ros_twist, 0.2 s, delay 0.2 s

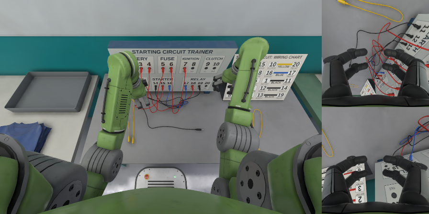R 516 -320 1048, 10 -2 -99, 28 96 1, 32, tips 19 -24 131, 18 24 131, -18 24 131, -18 -24 131. L 458 90 1054, 17 -10 -98, 93 34 13, 33, tips 19 25 131, 18 -24 131, -18 -24 131, -18 24 131. Base. Head 0 60. Camera 101 0 1590, 50 0 -87, 0 -100 0

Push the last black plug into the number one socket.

right_twist: {linear: {x: -0.126, y: -0.231, z: -0.041}, angular: {x: 0.01, y: 0.02, z: -0.17}}
right_gripper: {position: 0.032}
right_thumb: {thumb_x: 0.000, thumb_y: 0.000, thumb_z: 0.000}
right_index: {index_x: 0.000, index_y: 0.000, index_z: 0.000}
right_middle: {middle_x: 0.000, middle_y: 0.000, middle_z: 0.000}
right_ring: {ring_x: 0.000, ring_y: 0.000, ring_z: 0.000}
left_twist: {linear: {x: -0.076, y: -0.242, z: -0.089}, angular: {x: 0.08, y: 0.21, z: -0.29}}
left_gripper: {position: 0.033}
left_thumb: {thumb_x: 0.000, thumb_y: 0.000, thumb_z: 0.000}
left_index: {index_x: 0.000, index_y: 0.000, index_z: 0.000}
left_middle: {middle_x: 0.000, middle_y: 0.000, middle_z: 0.000}
left_ring: {ring_x: 0.000, ring_y: 0.000, ring_z: 0.000}
cmd_vel: {linear: {x: 0.000, y: 0.000}, angular: {z: 0.00}}
head: {pan: 0.00, tilt: 0.00}
